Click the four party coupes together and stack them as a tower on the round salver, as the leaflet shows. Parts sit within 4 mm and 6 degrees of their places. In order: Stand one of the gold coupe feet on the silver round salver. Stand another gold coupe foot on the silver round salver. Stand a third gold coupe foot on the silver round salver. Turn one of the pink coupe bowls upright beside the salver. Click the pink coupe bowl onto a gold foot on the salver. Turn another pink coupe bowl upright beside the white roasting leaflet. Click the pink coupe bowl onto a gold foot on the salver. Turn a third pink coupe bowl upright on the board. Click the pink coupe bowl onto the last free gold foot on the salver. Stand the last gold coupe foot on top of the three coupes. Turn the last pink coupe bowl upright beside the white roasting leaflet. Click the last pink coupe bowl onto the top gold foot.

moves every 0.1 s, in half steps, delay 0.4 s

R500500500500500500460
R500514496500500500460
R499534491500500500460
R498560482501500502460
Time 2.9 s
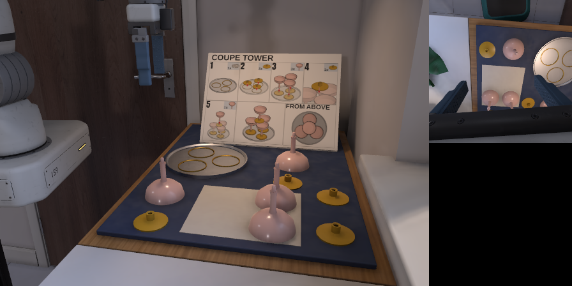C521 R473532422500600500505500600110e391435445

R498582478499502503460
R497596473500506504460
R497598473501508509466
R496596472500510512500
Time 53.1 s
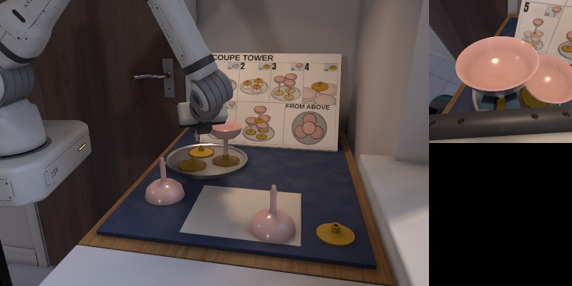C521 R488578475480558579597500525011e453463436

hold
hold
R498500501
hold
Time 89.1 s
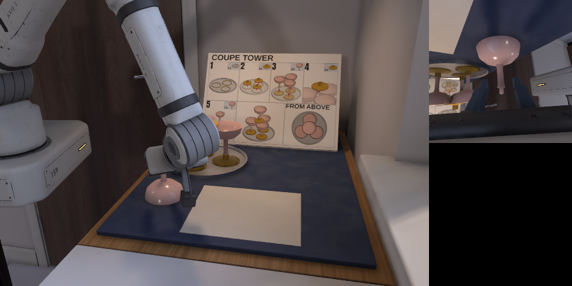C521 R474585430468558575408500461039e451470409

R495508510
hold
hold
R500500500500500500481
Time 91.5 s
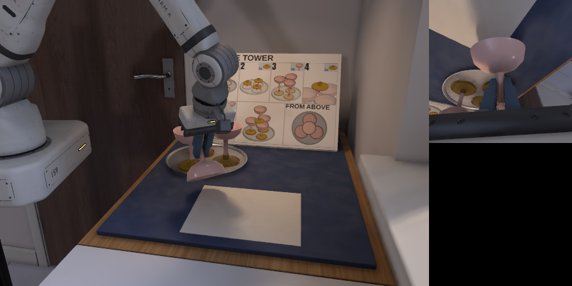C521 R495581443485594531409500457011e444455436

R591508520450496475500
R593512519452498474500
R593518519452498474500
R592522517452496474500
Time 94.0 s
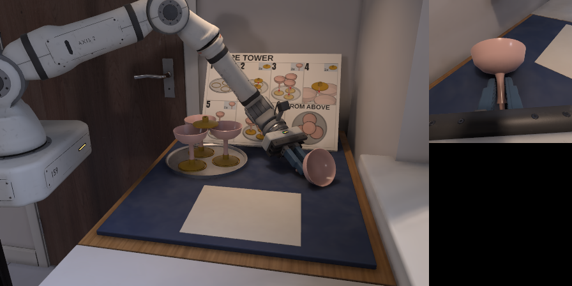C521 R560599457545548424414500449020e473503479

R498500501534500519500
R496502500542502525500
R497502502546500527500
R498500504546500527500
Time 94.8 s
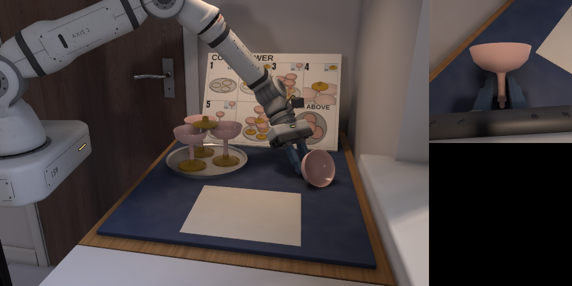C521 R559600457532577445414500449024e472495472

R497504507542500525500
R497502507537500521500
R499502506529500515500
R499500503519500511484
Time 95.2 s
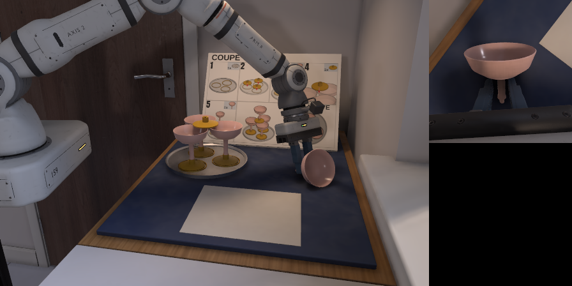C521 R559600458515595473414500450024e473492463

R498500501
R497502499504500502500
hold
hold
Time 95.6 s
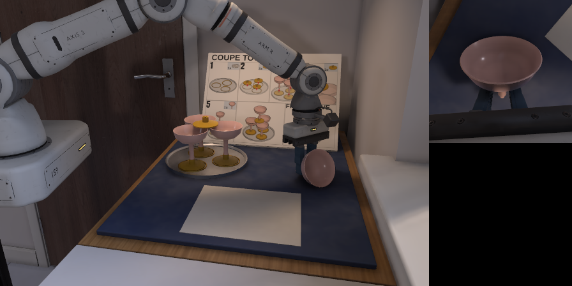C521 R558601459502600496414500450024e476496455

hold
R501500502500500500496
R500500500500500500504
hold
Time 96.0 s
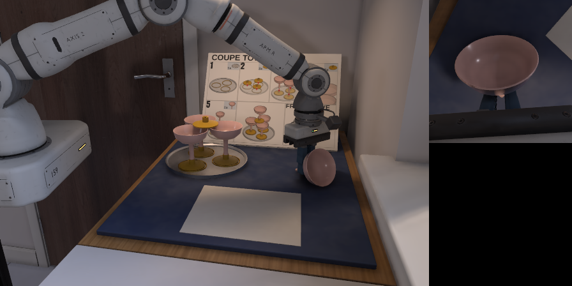C521 R558601459500600499414500450011e476497454

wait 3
R497476502
R491452504
R474428512
R454420520
R436422527496498498500
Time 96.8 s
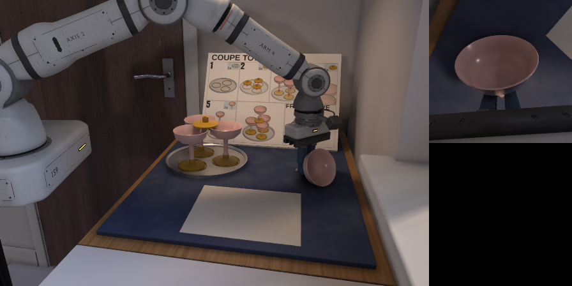C521 R558601459500600499414500450010e476497454

R424432530492496495500
R418444532482494490500
R420450530473492484500
R421454529465488480500
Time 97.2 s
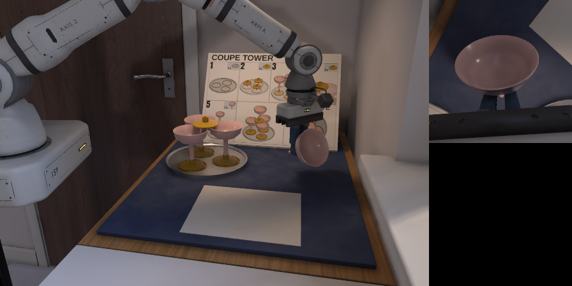C521 R552587462501600499414500450010e471486455

R423454528460486476500
R427456528459486474500
R432458527460486471500
R434458523462488470500
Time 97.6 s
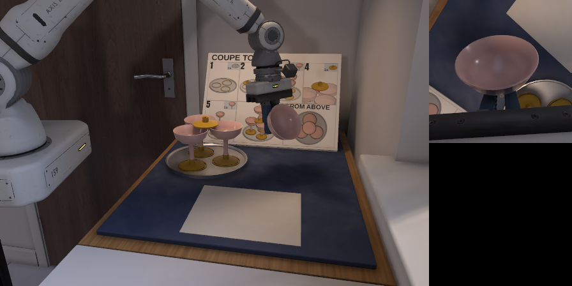C521 R536575468510598485416501445010e456467460

R434458523462488470500
R434458526462486467500
R432458527464486466500
R432464527466486465500
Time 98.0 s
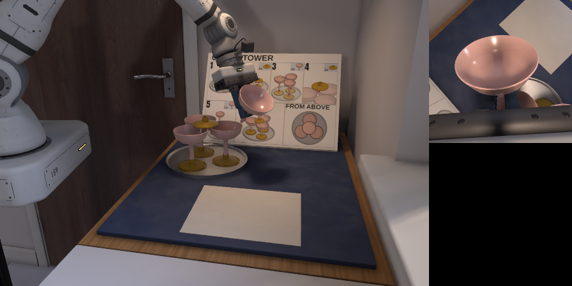C521 R521567474531587461422500437010e440455469

R434474526467488467500
R449492524473488472500
R466510517481492479500
R481524507490496488500
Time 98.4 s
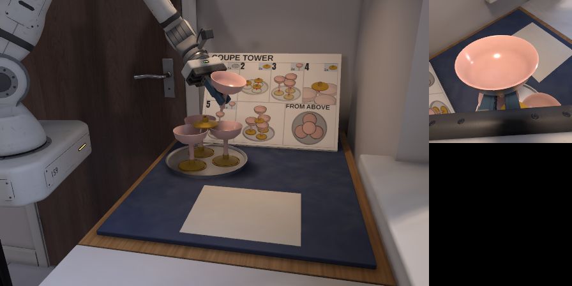C521 R507558479553565446429500430010e427449476

R489530502
R496520500
hold
hold
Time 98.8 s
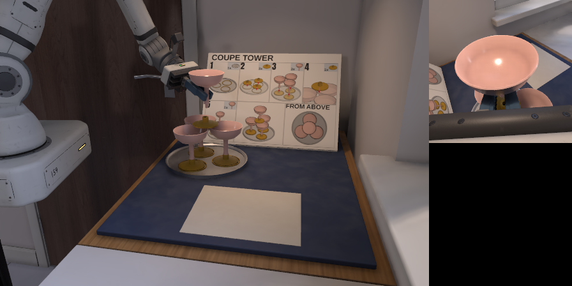C521 R497558484568544441434500425010e423451484

hold
R502504499
R502510499
R502514499
R500514500
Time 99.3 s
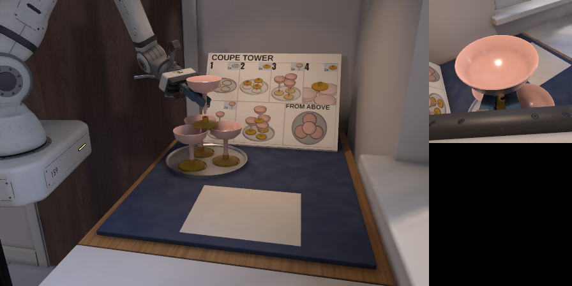C521 R496561484568543441434500425010e425453488

R499516498
R499518498
R500516500
R500512500
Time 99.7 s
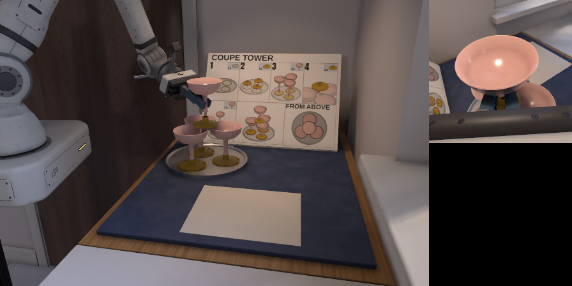C521 R497563484568543441434500425010e426454489

R500514500
R500520500
R500524500
R500526500
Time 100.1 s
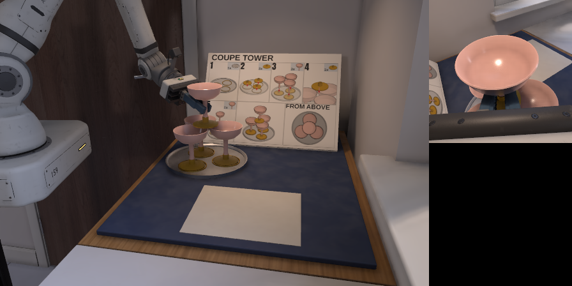C521 R497566484568543441434500425010e428456490

hold
R500526500
hold
hold
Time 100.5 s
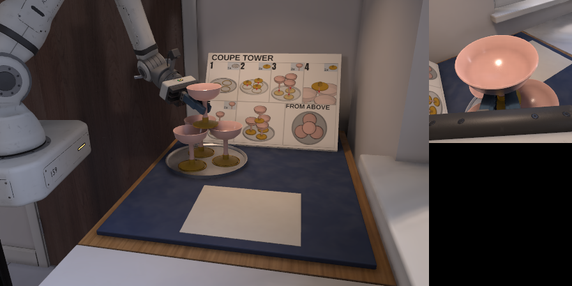C521 R496566484569541440434501425011e429457492

R502518499
R502510499
R502502499
R500496500503500505500
R500492500
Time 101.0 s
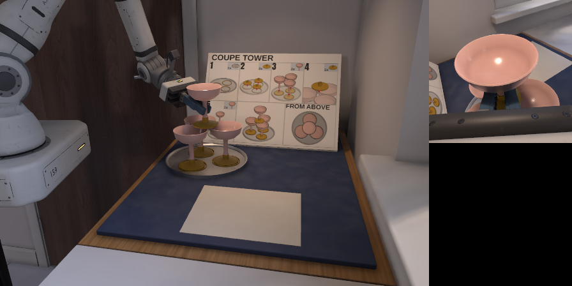C521 R496566484569540440434501425011e429458492

R500490500
hold
hold
R500498500
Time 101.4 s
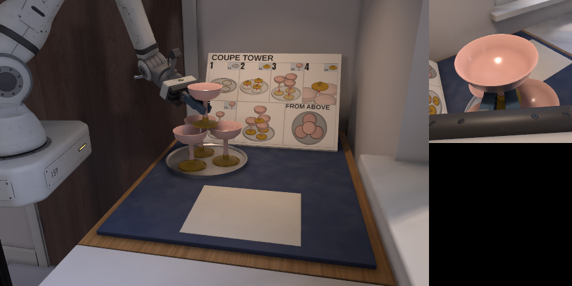C521 R497566484568543441434500425011e428457491

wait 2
R498504501498500497500
R498506501497500495500
R498506501
R500504500497500499519
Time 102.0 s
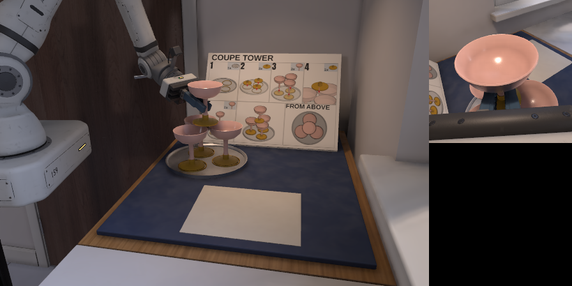C521 R497565484568544441434500425011e427455490

R500502500
R501502502500500500500
hold
hold
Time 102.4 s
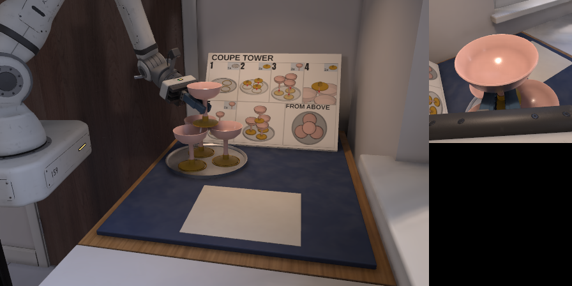C521 R496566484569541440434500425011e428457491

hold
hold
hold
R486500511
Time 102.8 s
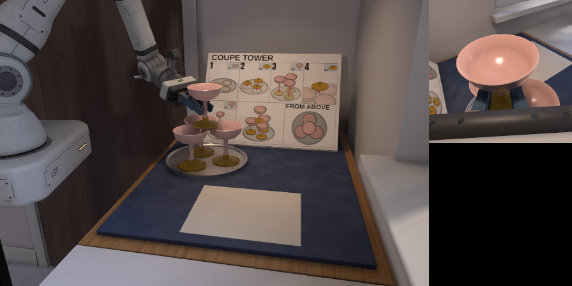C521 R497566484569541440434500425029e429457492

R469498525
R448496538
R437492538500500500524
R429486529
R425478517500500500536
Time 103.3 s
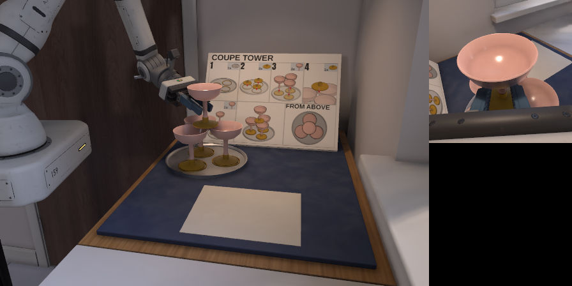C521 R495566485569541440434500425030e428457492

R425470501
R428466487500500500529
R437464479
R446466475
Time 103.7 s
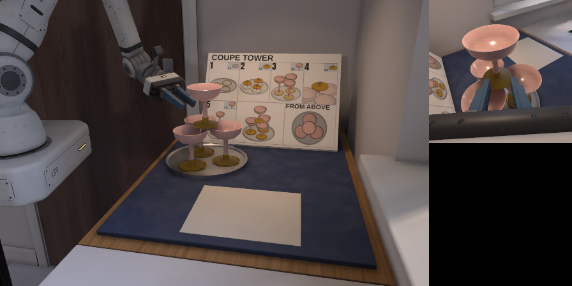C521 R482564492569541440434500424037e420455496

R458472479
R470480483
R485490491
hold
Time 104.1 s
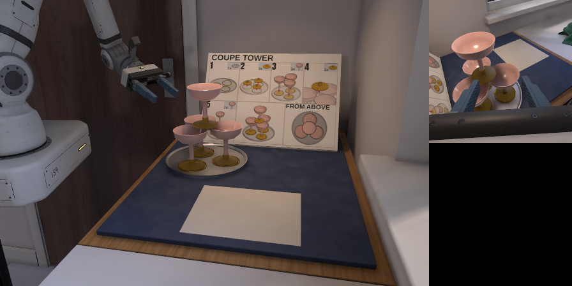C521 R468557490569541440435500424070e409449492

hold
hold
hold
hold
